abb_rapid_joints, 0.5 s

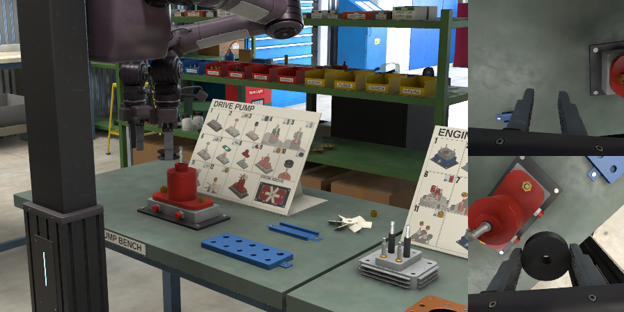R joints 75 10 -115 130 -78 -30 72, 178 -42 197, 0 0 -100, -68 -74 0, 57. L joints 82 57 -124 126 -58 -27 -40, 285 219 161, 0 1 -100, -22 -98 -1, 29. Torso joints 920. Base. Camera -909 -1270 574, 71 66 -23, 68 -74 -1
T_ROB_R: MoveAbsJ [74.8,10.5,-115.4,130.1,-77.8,-29.7,72.4], vmax, fine, tool0;
T_ROB_R: g_MoveTo 57.3;
T_ROB_L: MoveAbsJ [81.7,57.0,-123.7,126.0,-57.9,-26.8,-40.1], vmax, fine, tool0;
T_ROB_L: g_MoveTo 29.3;
Set_torso [919.9];
Set_base [0.0,0.0,0.0];

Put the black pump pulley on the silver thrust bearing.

T_ROB_R: MoveAbsJ [89.6,6.8,-114.8,121.7,-68.6,-13.2,65.0], vmax, fine, tool0;
T_ROB_R: g_MoveTo 44.9;
T_ROB_L: MoveAbsJ [81.7,57.0,-123.6,126.2,-58.0,-26.9,-39.9], vmax, fine, tool0;
Set_base [0.1,0.1,0.0];
